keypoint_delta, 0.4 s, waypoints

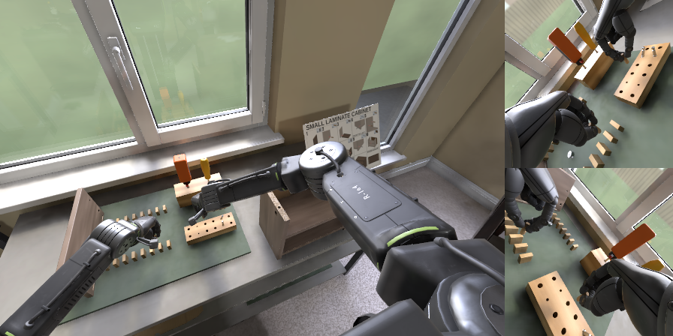R -170 628 419, 0 100 0, -67 0 74, 0, tips 13 33 103, 20 45 105, 5 45 104, -8 35 48, -18 35 43. L -309 630 333, -1 100 -1, 3 -1 -100, 0, tips 13 -35 103, 20 -48 105, 5 -45 104, -8 -36 49, -18 -34 44. Base. Head -22 44. Camera 1474, 0 70 72, 100 0 0

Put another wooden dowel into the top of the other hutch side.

R573412587502500497496500503t501504499i499498500m500498499r500500500l500500500 L501500500499500500499500500t500497499i499502500m500501500r500500500l500500500 B500500500
